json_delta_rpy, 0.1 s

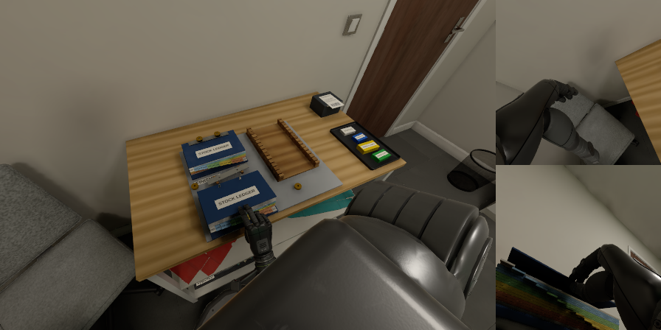R 292 -219 82, 96 -28 -9, 6 -9 99, 0, tips 15 41 125, 23 53 126, 7 54 125, -10 43 56, -22 42 51. L 523 174 441, 0 0 -100, -100 0 0, 96, tips 15 12 123, 21 -106 124, 4 -106 125, -13 -107 122, -28 -104 102. Base. Head -38 50. Camera 52 -47 663, 50 -40 -77, -62 -79 0

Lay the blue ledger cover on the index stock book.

{"right": {"position": {"x": 0.8, "y": -0.6, "z": -0.4}}}
